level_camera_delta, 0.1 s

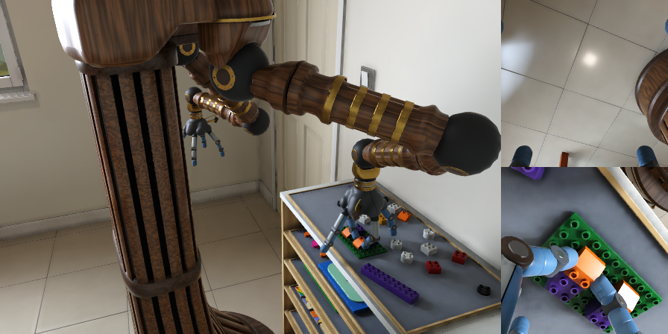R 302 730 1023, 0 100 -2, -32 2 95, 25, tips 0 -23 177, 123 0 175, 0 22 176, -116 0 177. L -277 753 1806, 0 100 -1, 99 0 -11, 195, tips 0 110 179, 110 0 179, 0 -110 179, -110 0 179. Base. Camera 767, -2 42 91, 100 4 0

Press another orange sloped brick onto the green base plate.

R500501500500500500501t500499500i502500500m500501500r500500500 L500500500 B500500500
